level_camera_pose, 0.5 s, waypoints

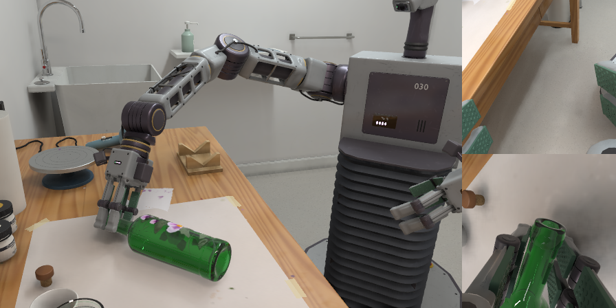R -235 427 709, -21 81 -55, 38 58 72, 30. L 346 371 676, -61 65 45, 62 3 79, 112. Camera 469, 0 36 93, 100 -1 0
R441607427479581445538558572030 L587593419439565545562503579112

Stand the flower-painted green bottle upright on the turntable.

R443600427471581448533559574000 L586593419439565545562503579112
